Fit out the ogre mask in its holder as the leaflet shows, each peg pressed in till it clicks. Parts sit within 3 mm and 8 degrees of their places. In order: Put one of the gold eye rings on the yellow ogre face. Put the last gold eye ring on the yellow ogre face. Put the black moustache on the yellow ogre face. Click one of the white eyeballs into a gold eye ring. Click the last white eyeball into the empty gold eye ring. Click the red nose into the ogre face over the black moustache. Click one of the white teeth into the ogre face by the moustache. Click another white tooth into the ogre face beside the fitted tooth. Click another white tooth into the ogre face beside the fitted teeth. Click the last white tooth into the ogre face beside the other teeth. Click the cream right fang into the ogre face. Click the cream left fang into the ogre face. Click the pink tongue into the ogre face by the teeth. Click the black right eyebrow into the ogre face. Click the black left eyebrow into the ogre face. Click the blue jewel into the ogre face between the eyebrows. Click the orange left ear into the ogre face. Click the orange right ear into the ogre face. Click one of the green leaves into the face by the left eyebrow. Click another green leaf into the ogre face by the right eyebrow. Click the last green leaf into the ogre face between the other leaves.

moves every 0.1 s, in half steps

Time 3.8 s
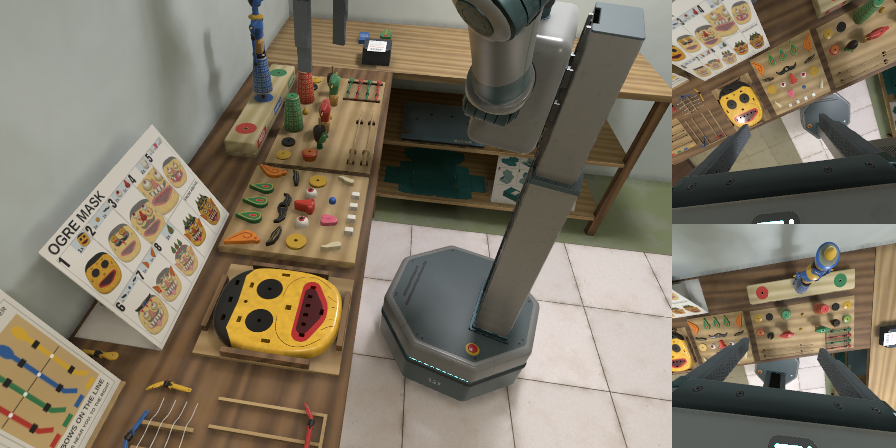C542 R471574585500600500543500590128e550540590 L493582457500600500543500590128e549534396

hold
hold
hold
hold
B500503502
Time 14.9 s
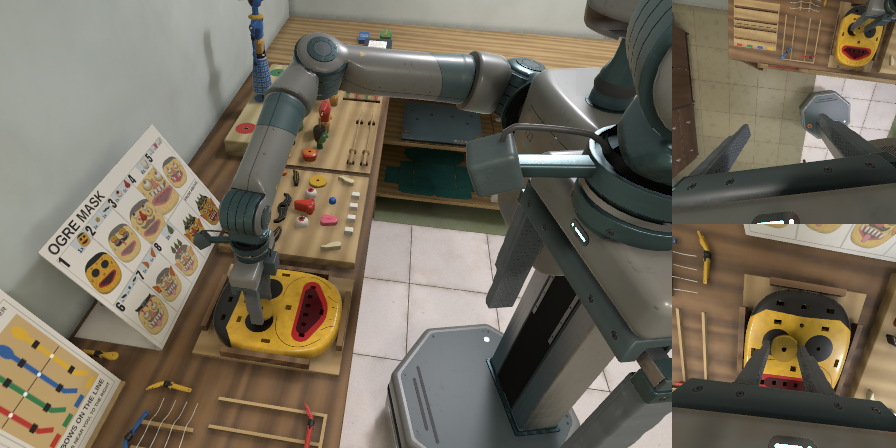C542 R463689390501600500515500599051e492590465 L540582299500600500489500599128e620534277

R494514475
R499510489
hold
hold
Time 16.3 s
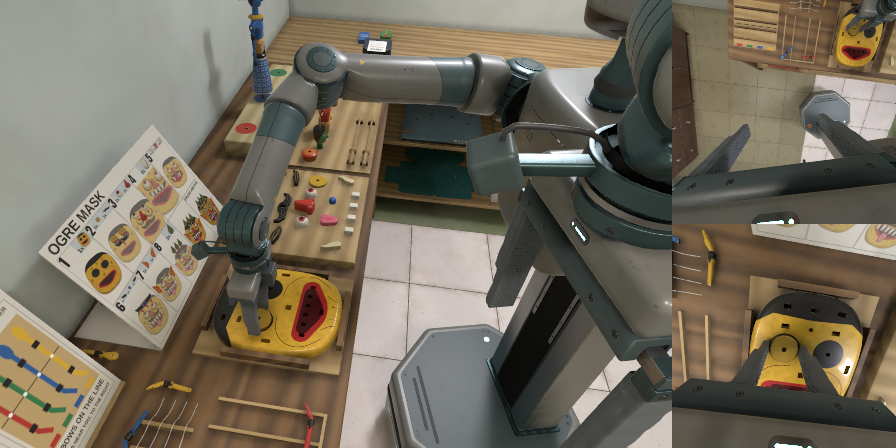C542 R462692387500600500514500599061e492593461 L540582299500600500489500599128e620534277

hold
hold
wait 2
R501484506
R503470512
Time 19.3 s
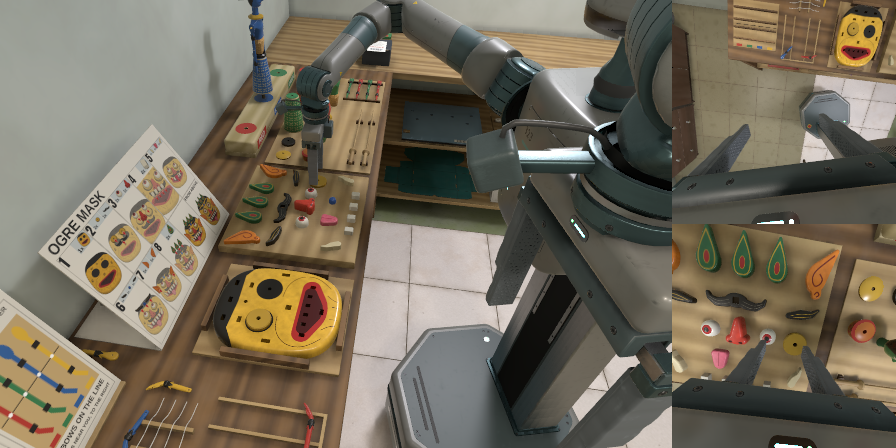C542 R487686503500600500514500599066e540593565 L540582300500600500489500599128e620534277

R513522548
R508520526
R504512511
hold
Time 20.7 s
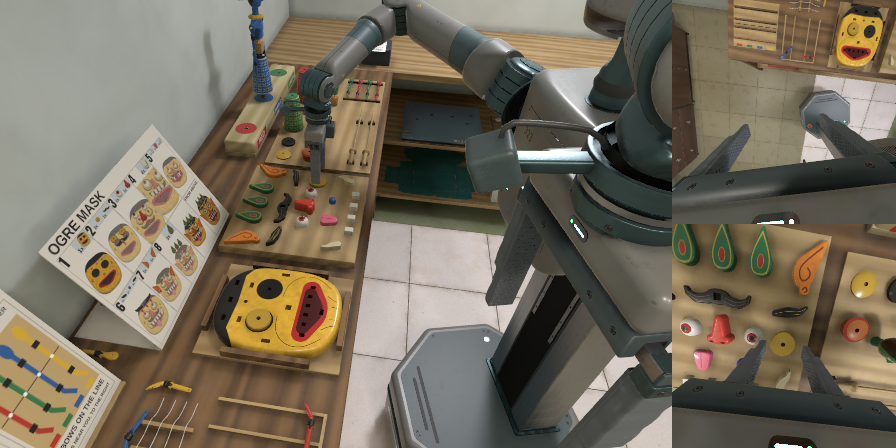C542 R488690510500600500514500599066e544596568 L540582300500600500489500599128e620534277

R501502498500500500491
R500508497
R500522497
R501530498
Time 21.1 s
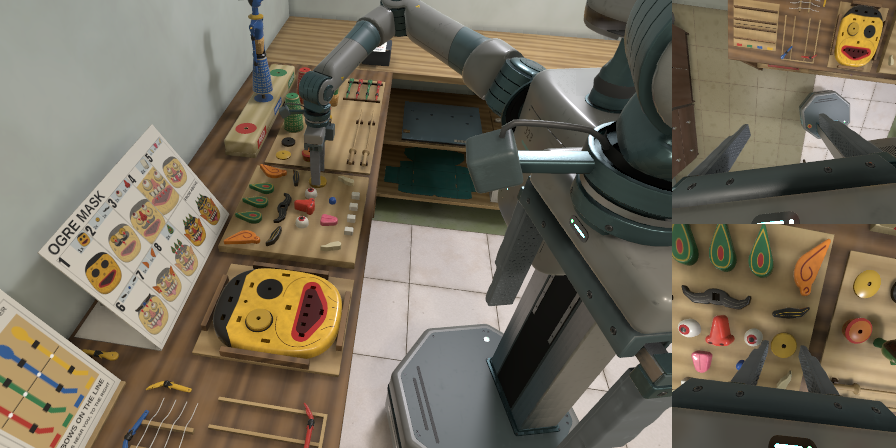C542 R488692509501600500514500599057e543596568 L540582300500600500489500599128e620534277

R503530500
R500520500
R501510498499502502500
hold
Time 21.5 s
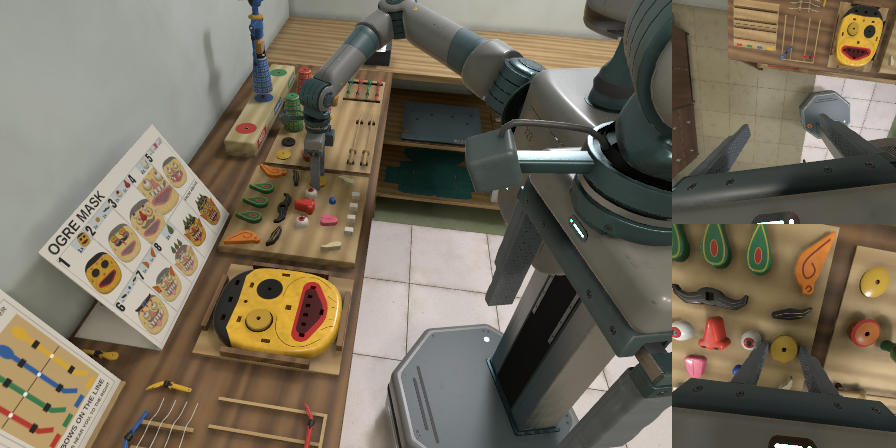C542 R488696509500600500515500599057e542598567 L540582300500600500489500599128e620534277

hold
R502498501500500500495
hold
R502500501500500500460
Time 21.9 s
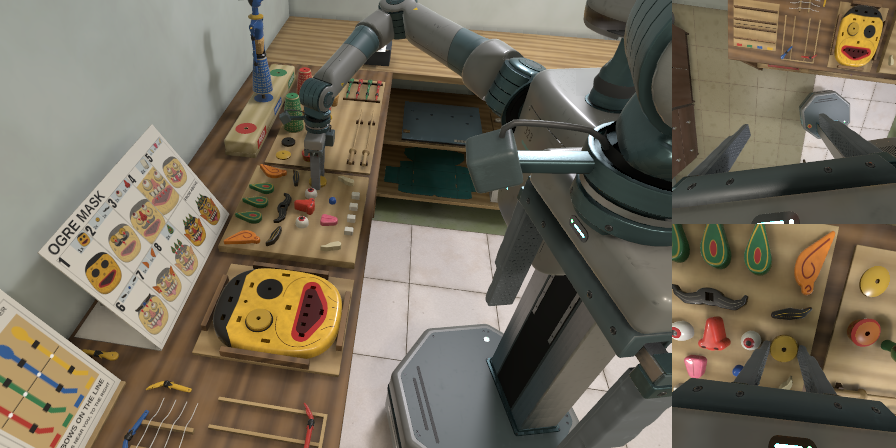C542 R488696509500600500515500599051e542598568 L540582300500600500489500599128e620534277

R503500500500500500490
R503500500500500500490
R503500500500500500490
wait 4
R501488498
R501476493
R494460478
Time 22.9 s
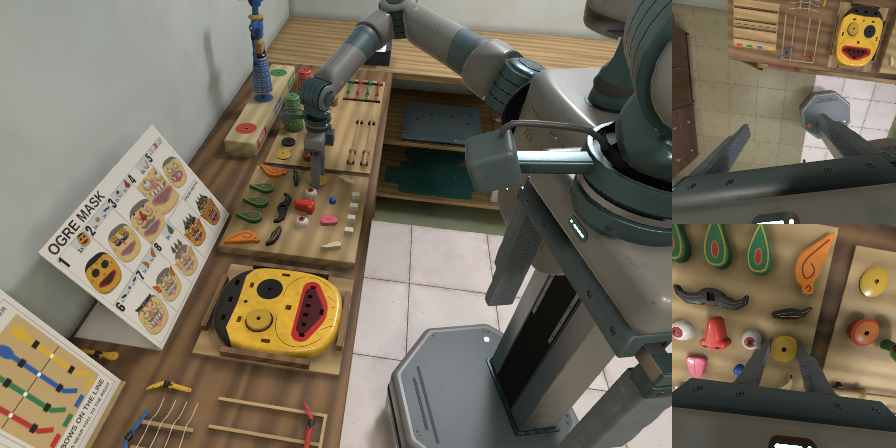C542 R488695509500600500515500599051e542598568 L540582300500600500489500599128e620534277

R490452457
R484450427e447466464
R479454403e424462444
R475464382e408464426
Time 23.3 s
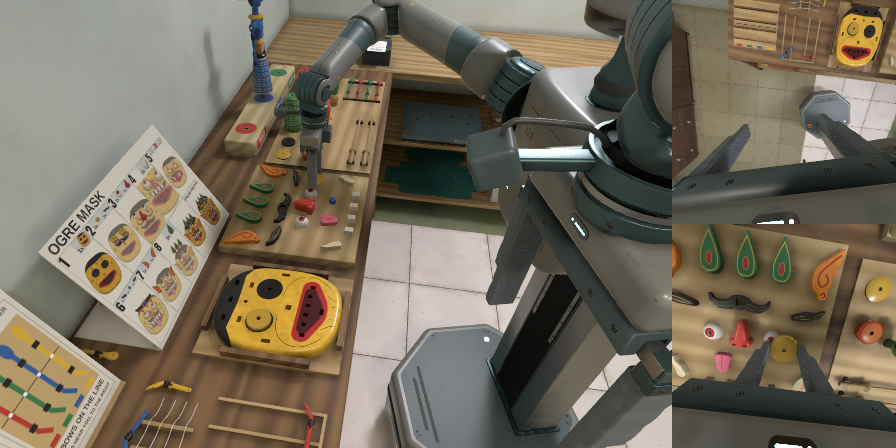C542 R486686498500600500515500599051e535593562 L540582300500600500489500599128e620534277

R471478371e402472414
R470488368e403480407
R470494368e404488398
R470496368e411490396
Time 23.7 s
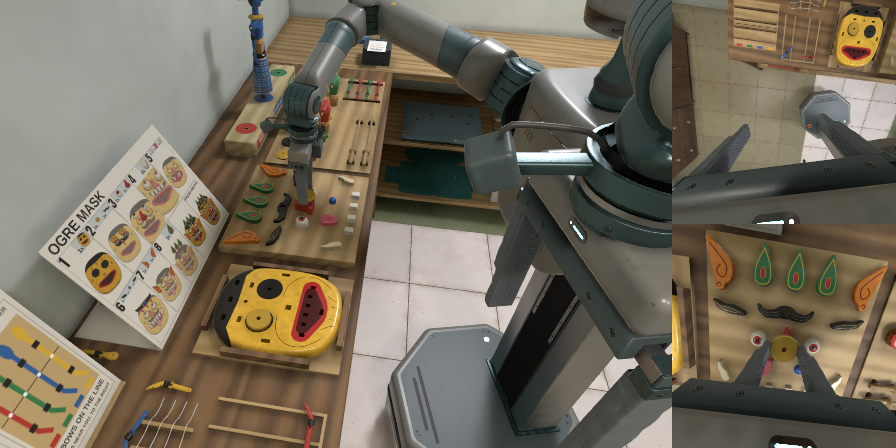C542 R480684476500600501515499599051e518589546 L540582300500600500489500599128e620534277

R472500367e416492389
R470500366
R470498366
R470498368
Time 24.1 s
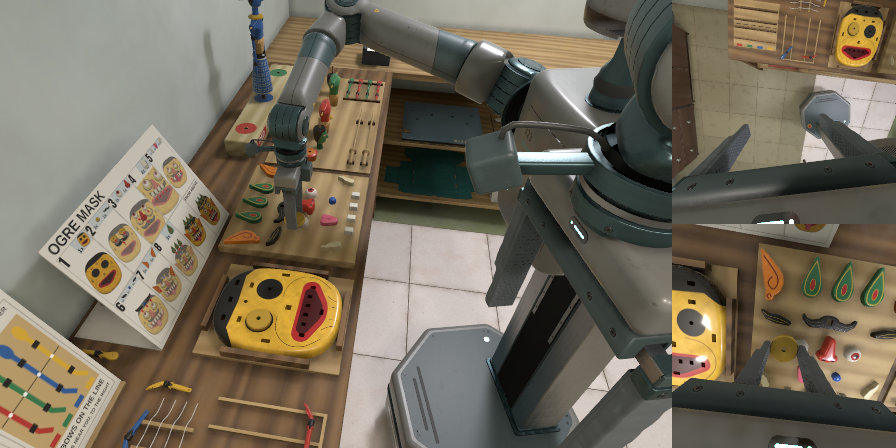C542 R476684455501600500515500599051e504587527 L540582300500600500489500599128e620534277

R470498368
R470498368e450504378
R470500368e457504376
R471504374
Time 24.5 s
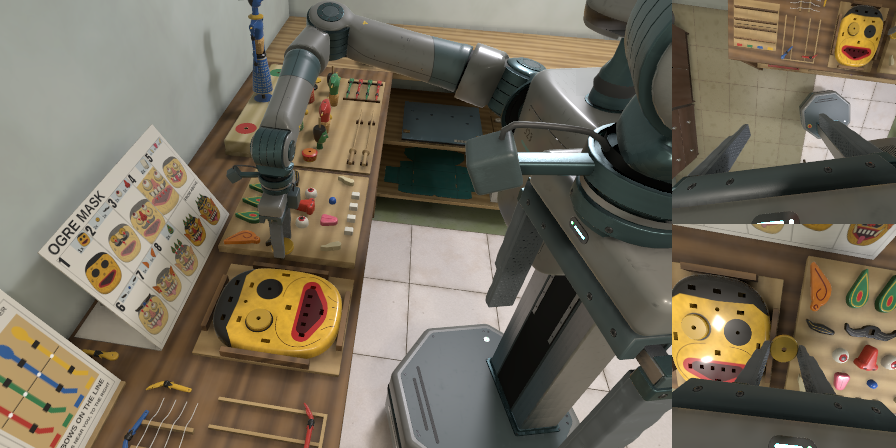C542 R470684429501600500515500599051e495588505 L540582299500600500489500599128e620534277

R474512384
R478522404
R484528427
R489528456
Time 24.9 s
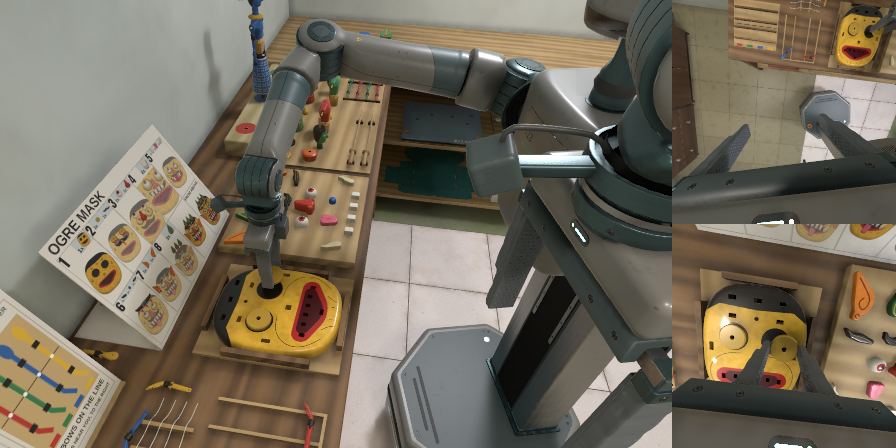C542 R466687411501600501515499599051e491592487 L540582299500600500489500599128e620534277

R494524478
R499514492
hold
R503502502
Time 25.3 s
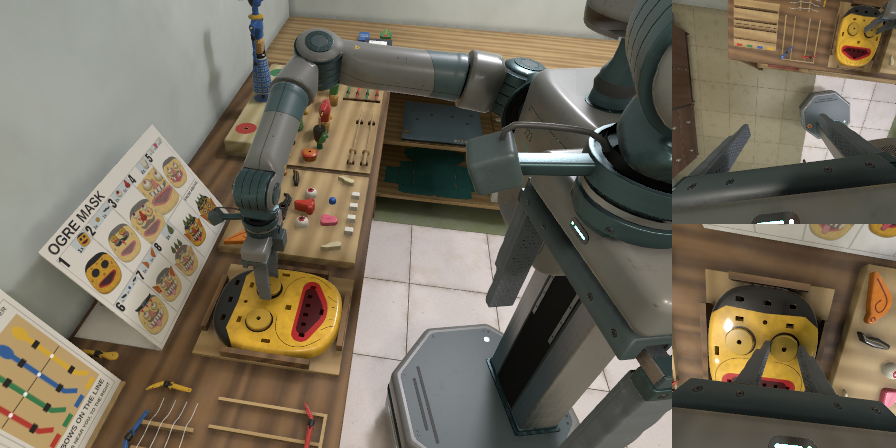C542 R465691408500600500515500599051e491595484 L540582300500600500489500599128e620534277

hold
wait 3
R502498504
hold
hold
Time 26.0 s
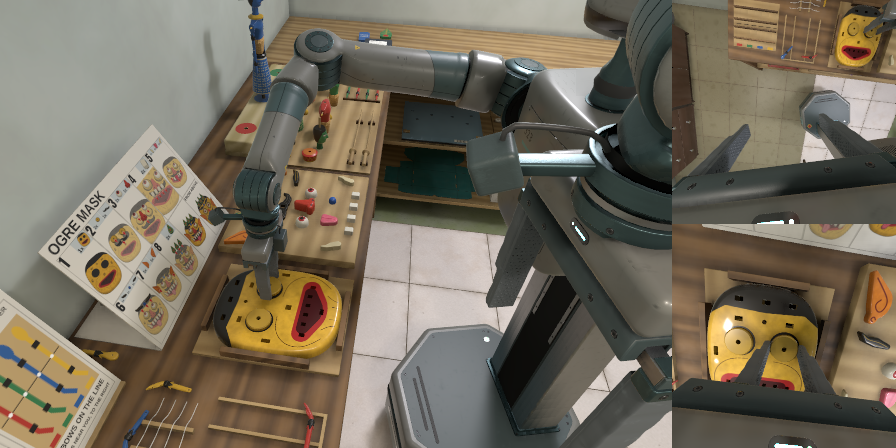C542 R465691408500600500515500599051e491595484 L540582299500600500489500599128e620534277

R500498503
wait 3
R503500502
R503504502
R503506502
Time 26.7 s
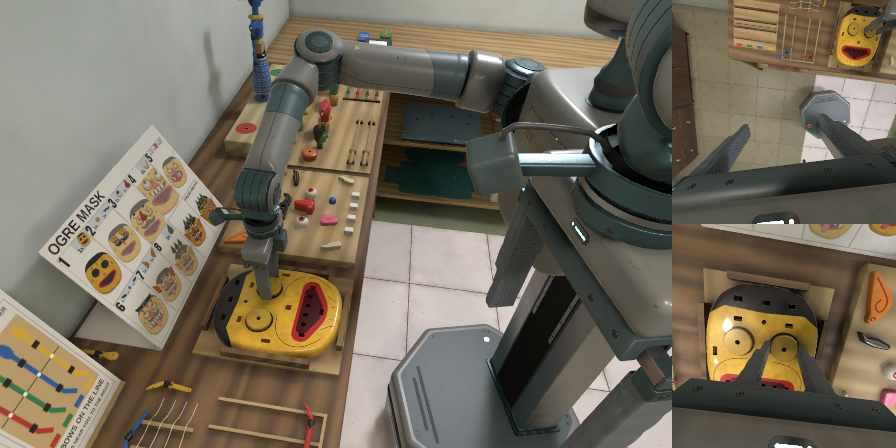C542 R465691408500600500515500599051e491595484 L540582299500600500489500599128e620534277

R502506501
R502504501
hold
hold
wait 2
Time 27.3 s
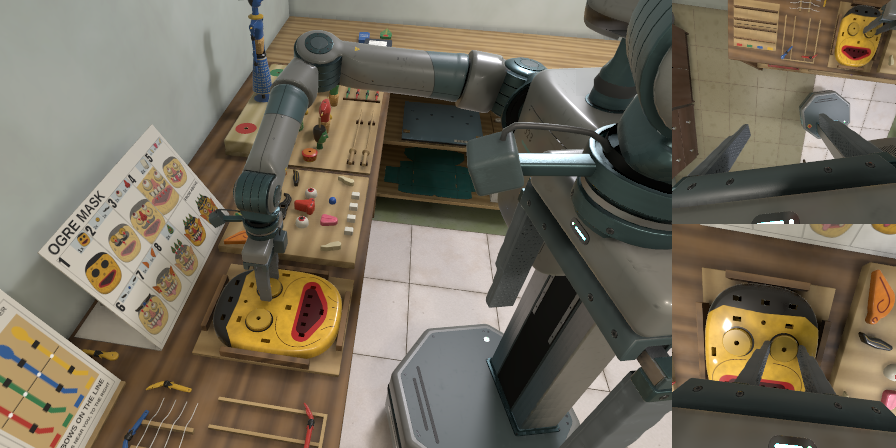C542 R465692408500600500515500599051e491596484 L540582299500600500489500599128e620534277

R502500501500498500510
R502500501500498500509
hold
hold
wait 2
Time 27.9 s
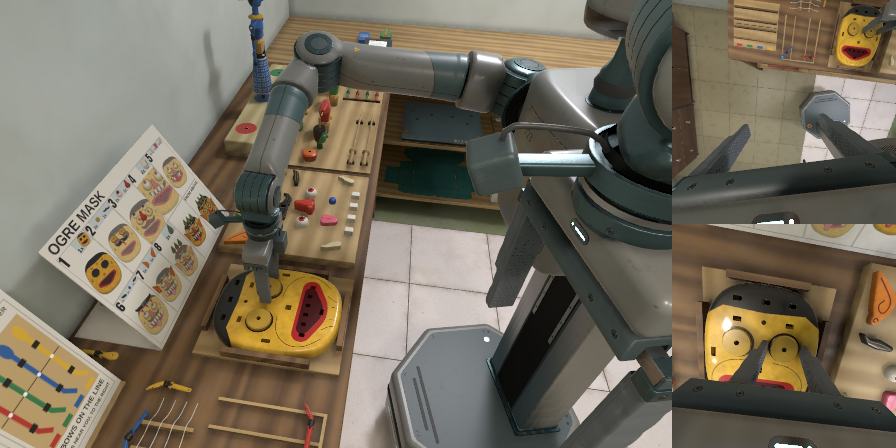C542 R465693408500600500514500599060e491596484 L540582299500600500489500599128e620534277

R502482507
R502466514
R501456538
R503458565500502500520
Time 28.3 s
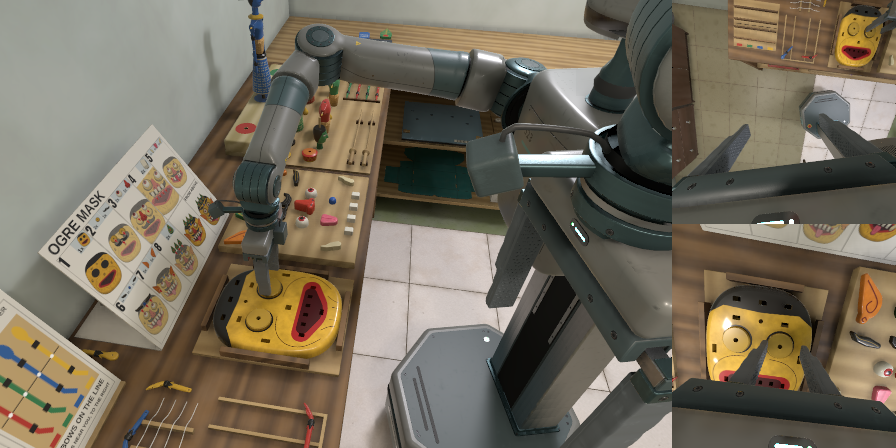C542 R465687412500600500514500599060e491593487 L540582299500600500489500599128e620534277

R501470597e518474585
R501480617500502500531e524478600
R501492630500500500500
R503496634500500500520
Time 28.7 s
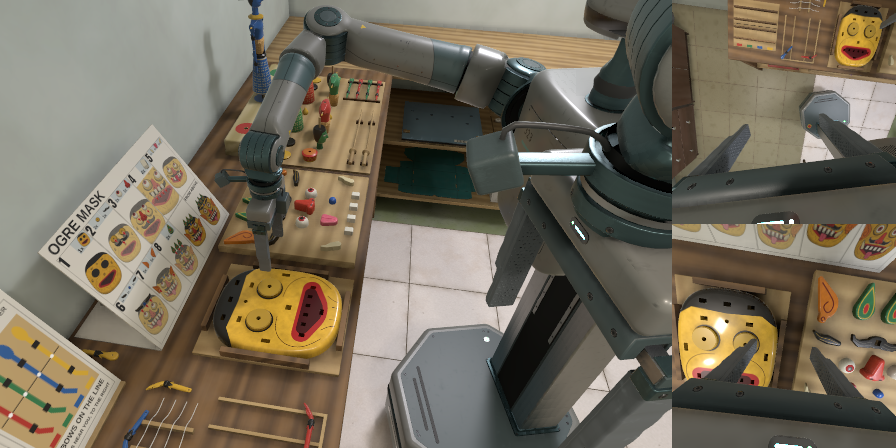C542 R465684431500600500515501599113e495589504 L540582300500600500489500599128e620534277

R503498636
R503498636501500498509
R502498635e548498601
R501500632
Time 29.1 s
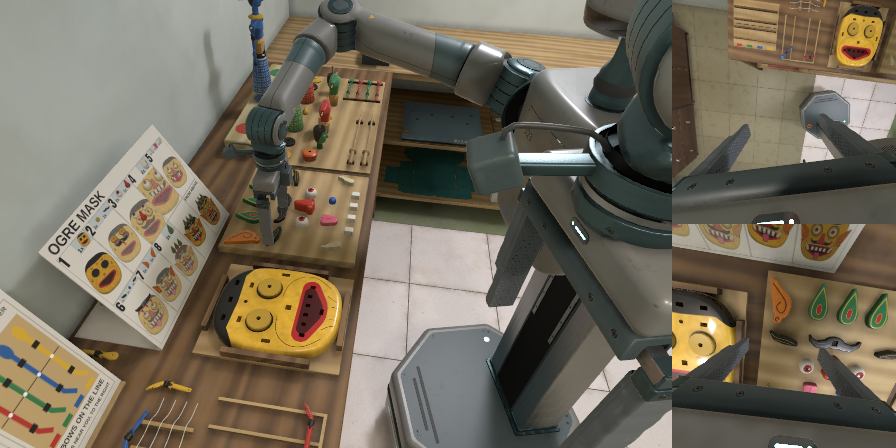C542 R464684455500600500515500599128e502590523 L540582300500600500489500599128e620534277

R502500628
R503504621
R502508602
R502514582500502500500
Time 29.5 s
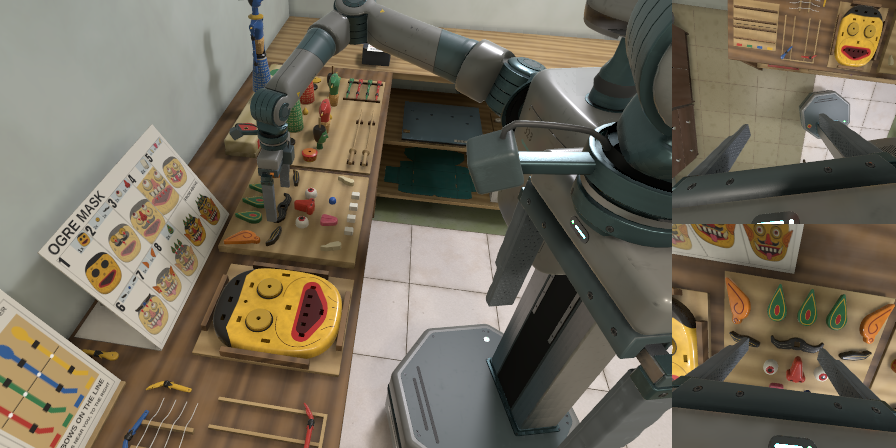C542 R464685474500600499515500599128e511591539 L540582300500600500489500599128e620534277

R503516555e522506530
R501516534
R501510516
hold
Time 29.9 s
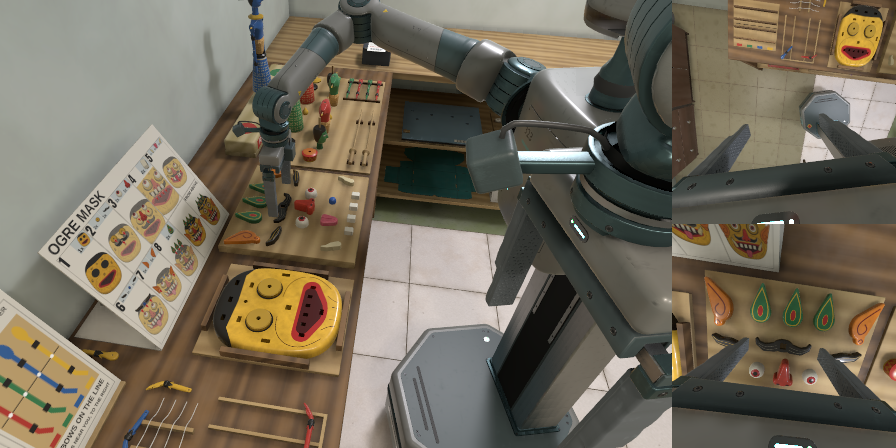C542 R464688480500600499516501599128e515592543 L540582300500600500489500599128e620534277

hold
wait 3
R501498498
hold
R501498498
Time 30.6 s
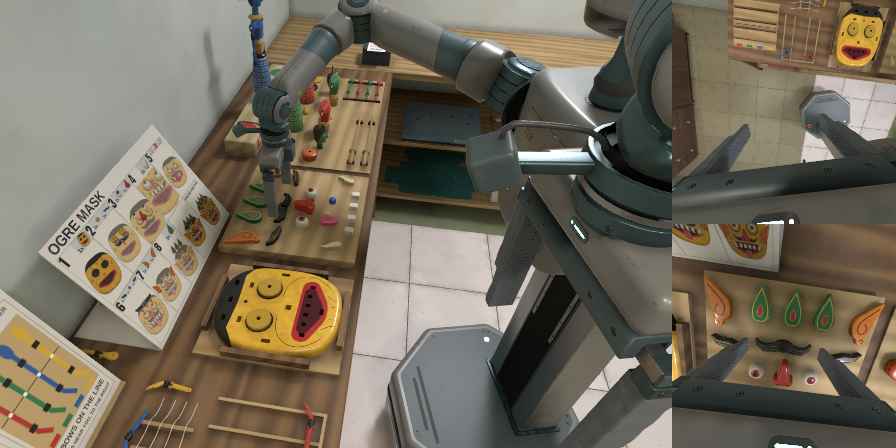C542 R464688480500600500516500599128e515592543 L540582300500600500489500599128e620534277

hold
hold
R503508500
R501520498500498500500
R500530500
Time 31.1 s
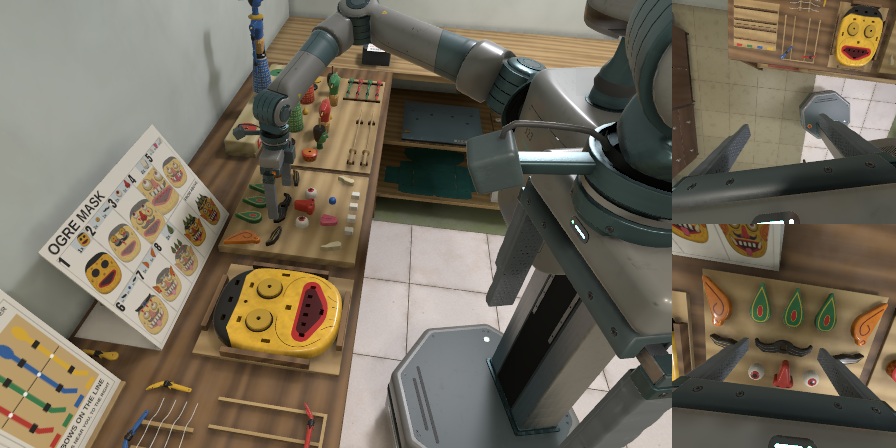C542 R464690480500600500515500599128e514593542 L540582300500600500489500599128e620534277

R500534500500498500495
R502528501
R503522500
R502512501
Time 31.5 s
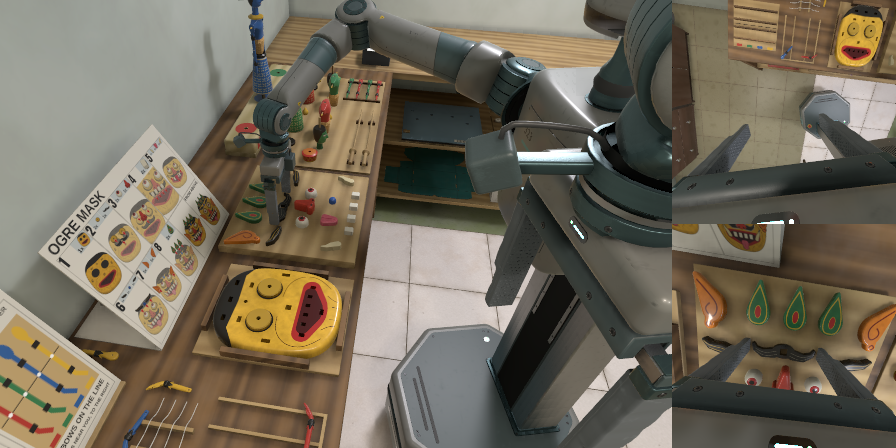C542 R464695480500600500515500599123e513596542 L540582300500600500489500599128e620534277

hold
R502500501
R502498501502500501495
hold
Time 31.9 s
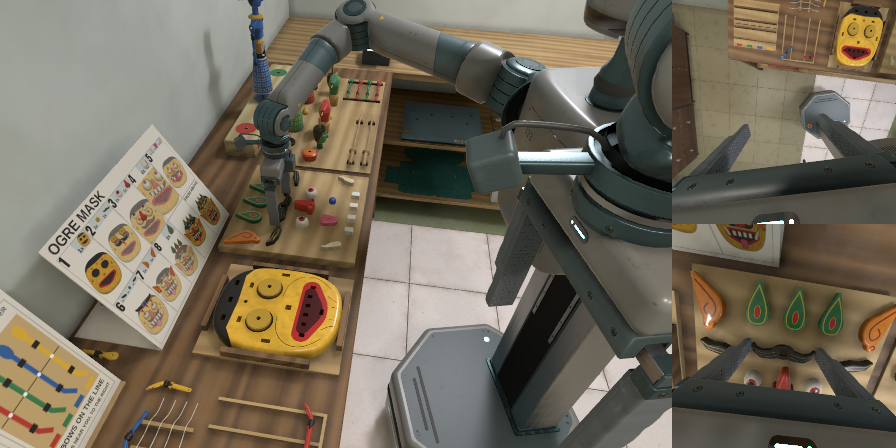C542 R464696480500600500515500599119e513596542 L540582300500600500489500599128e620534277

hold
R503500500
R503500500500500500490
R503500500500500500490
